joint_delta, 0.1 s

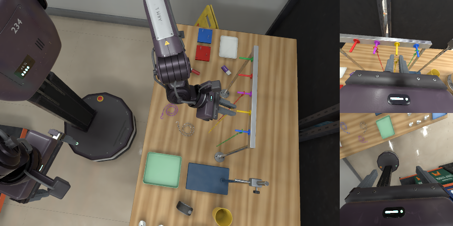R joints -10 141 43 116 -82 55 146, 380 -230 1364, 0 0 -100, 0 -100 0, 110. L joints 96 21 -104 80 -55 -48 151, 730 110 1193, 84 20 -50, 23 -97 0, 13. Torso joints 888. Base. Camera 615 -161 1873, -9 26 -96, 93 37 1

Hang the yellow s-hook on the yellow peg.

L499495496478518511480487 B500500500
